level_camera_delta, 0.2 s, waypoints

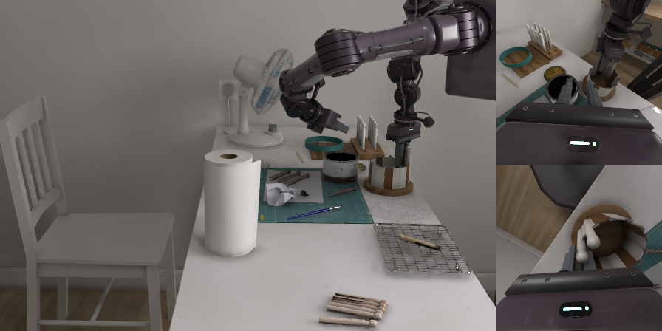R 468 615 1962, -2 100 1, -74 -1 -67, 13. L 273 500 1926, 69 48 54, 62 1 -79, 26. Base. Camera 687, 0 31 95, 100 0 0

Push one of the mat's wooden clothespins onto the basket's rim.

R502521501500500500488 L500500500 B500500500
